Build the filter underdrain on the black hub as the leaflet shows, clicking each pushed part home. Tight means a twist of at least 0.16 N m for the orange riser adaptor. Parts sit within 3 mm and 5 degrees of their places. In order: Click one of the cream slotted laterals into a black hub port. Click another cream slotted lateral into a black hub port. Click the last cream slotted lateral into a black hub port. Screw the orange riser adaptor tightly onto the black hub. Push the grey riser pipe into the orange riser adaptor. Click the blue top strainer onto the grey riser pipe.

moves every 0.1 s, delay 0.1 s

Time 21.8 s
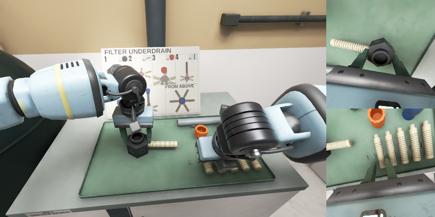C536 R531593316497593537600500507027e610536290 L478596335500600500400500497067e415534290 E494537

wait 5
L501500500
hold
hold
hold
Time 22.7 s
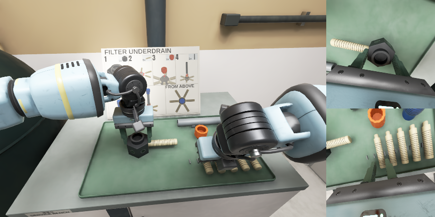C536 R531593316498593537600500508027e610536290 L478596335500600500400500492067e415534290 E494537

R501506500
R501513500
R501518500500499500500
R501519500
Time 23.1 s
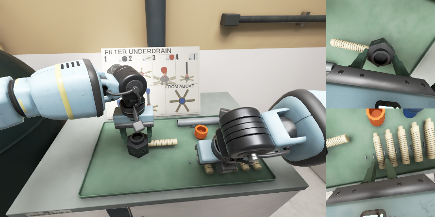C536 R532596316497593537600500508027e610537290 L478596335500600500400500492067e415534290 E494537

R501517500
R500513500
R500507500
hold
